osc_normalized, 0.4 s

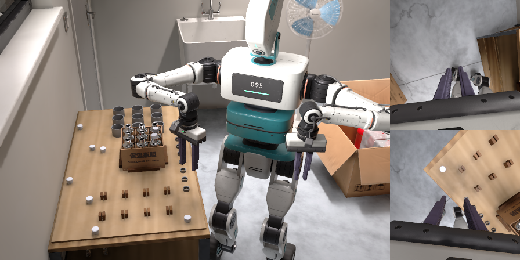R 443 -161 202, -1 0 -100, -35 -94 0, 48. L 363 239 206, 0 0 -100, 36 -93 0, 20. Base. Camera 1654 373 1145, -79 -33 -51, -39 92 0

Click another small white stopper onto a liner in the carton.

[-0.181, -0.510, 0.008, 0.002, -0.003, -0.029, 0.24, 0.000, 0.000, 0.000, 0.000, 0.000, 0.000, 0.69, 0.000, 0.000, 0.000]
